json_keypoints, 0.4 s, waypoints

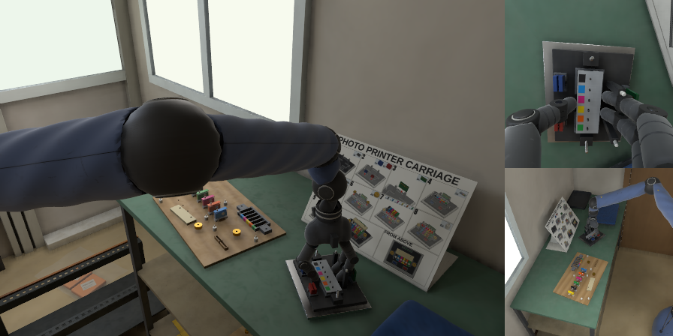R -122 -1059 43, -1 -6 -100, -28 -96 6, 40, tips 0 -32 176, 15 31 178, -15 31 178. Base. Camera -692 -567 736, 79 -39 -47, -45 -89 -1
{"arm": {"points": [-120.5, -1051.4, 163.2, -113.6, -1030.1, 41.5, -130.6, -1087.8, 45.4], "thumb": [0.0, -31.8, 175.7], "index": [15.2, 30.9, 178.2], "middle": [-15.2, 31.1, 178.0]}, "base": [0.0, 0.0, 0.000]}

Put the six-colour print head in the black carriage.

{"arm": {"points": [-109.3, -1049.2, 223.2, -102.6, -994.6, 99.4, -116.2, -1119.0, 107.4], "thumb": [0.0, -67.6, 176.9], "index": [15.2, 64.9, 178.3], "middle": [-15.2, 65.4, 178.1]}, "base": [0.0, -0.1, 0.000]}
